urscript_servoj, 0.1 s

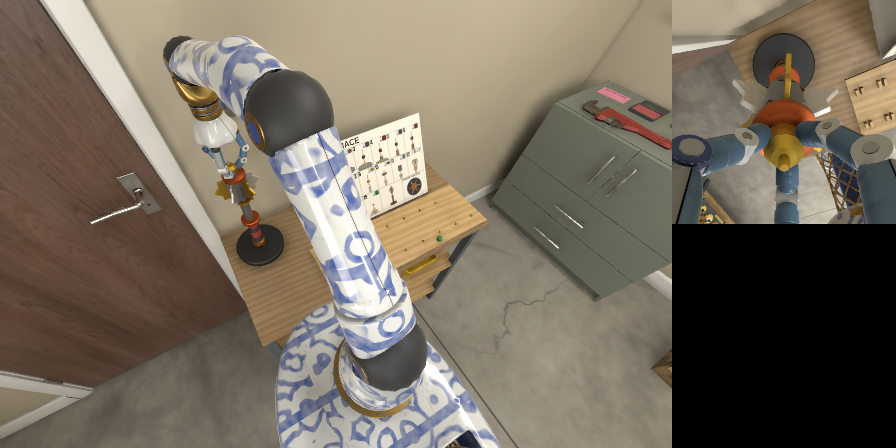R joints -5 34 7 72 -4 74 156, 593 88 366, 0 0 -100, -80 -60 0, 22, tips 0 -19 146, 18 8 146, -15 12 146. Torso joints 593. Base. Head -29 54. Camera 4 116 868, 51 -28 -81, -48 -88 0
servoj([-0.0892, 0.5978, 0.1237, 1.2564, -0.0745, 1.2909, 2.7164])
rq_move(215)
set_thumb([0.000, -0.019, 0.146])
set_index([0.018, 0.008, 0.146])
set_middle([-0.015, 0.012, 0.146])
set_torso([0.593])
set_base([0.000, 0.000, 0.0000])
set_head([-0.4993, 0.9481])

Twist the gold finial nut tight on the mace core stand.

servoj([-0.1035, 0.5965, 0.1057, 1.2527, -0.0650, 1.2950, 2.7902])
rq_move(217)
set_thumb([0.000, 0.012, 0.127])
set_index([-0.019, -0.010, 0.117])
set_middle([0.016, -0.015, 0.116])
set_base([0.000, 0.000, 0.0001])
set_head([-0.4977, 0.9464])
